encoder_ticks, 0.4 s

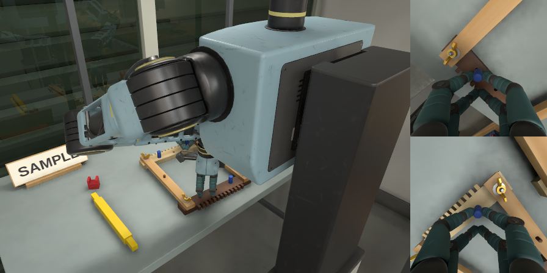R joints 53 25 -71 76 -123 83 4, 506 -120 45, 0 1 -100, -73 -69 -1, 9, tips 19 -14 131, 19 12 131, -19 5 131, -19 -7 131. L joints 60 16 -106 112 -125 82 56, 258 -6 43, 0 2 -100, 68 -74 -2, 9, tips 19 11 131, 19 -13 131, -19 -5 131, -19 7 131. Torso joints 801. Base. Camera -270 458 641, 65 -56 -50, -65 -76 1
2647,2328,1238,2908,649,2987,2095,9,19,-14,131,19,12,131,-19,5,131,-19,-7,131,2736,2226,845,3322,623,2980,2683,9,19,11,131,19,-13,131,-19,-5,131,-19,7,131,801,0,0,2048

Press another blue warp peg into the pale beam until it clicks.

2639,2327,1238,2900,646,2969,2089,0,19,6,121,19,-18,113,-19,-24,111,-19,21,112,2725,2225,836,3300,612,2962,2673,0,19,-9,120,19,18,113,-19,23,111,-19,-21,112,800,0,0,2048
